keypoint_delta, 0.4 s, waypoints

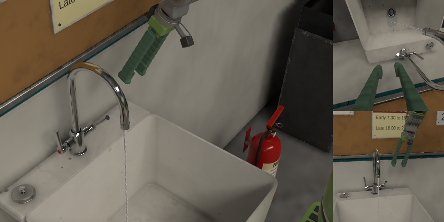R -65 892 1208, -40 90 17, -60 -12 -80, 44. Camera 2008, 2 65 76, 100 -3 0

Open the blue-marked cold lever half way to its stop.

done
